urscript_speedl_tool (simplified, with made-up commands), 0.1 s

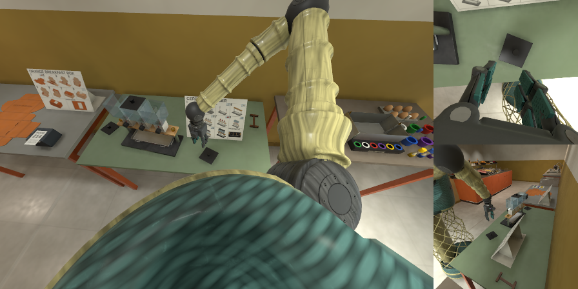R -96 687 466, 0 100 1, 89 1 -45, 46. Base. Head -34 57. Camera 1646, 0 84 54, 100 0 0

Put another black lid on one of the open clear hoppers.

speedl(in_tool([0.026, 0.057, 0.252, 0.08, 0.05, 0.18]), a=5)
rq_move(151)
set_base([0.000, 0.000, 0.00])
set_head([0.00, 0.00])
